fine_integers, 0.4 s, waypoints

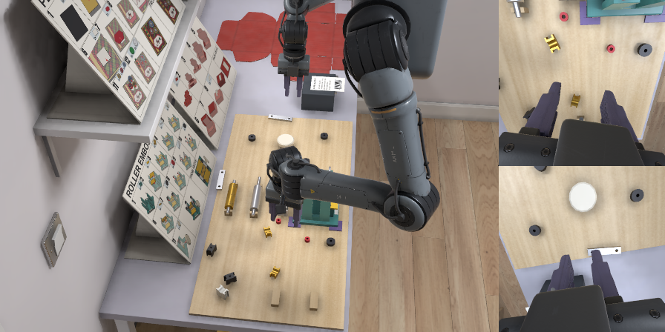R 245 -347 167, 0 14 -99, 100 0 0, 26. L 218 156 142, 0 0 -100, -98 21 0, 54. Base. Camera 108 1310 1498, 12 -70 -71, -99 -14 -3
24499,-34743,16686,-21447,-21501,-1529,2639,21784,15566,14200,19673,-24466,-30,5371,0,0,0

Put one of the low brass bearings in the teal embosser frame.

24520,-34731,16681,-21469,-21494,-1520,2639,23843,24248,7637,18225,-25611,-65,5371,-10,12,0
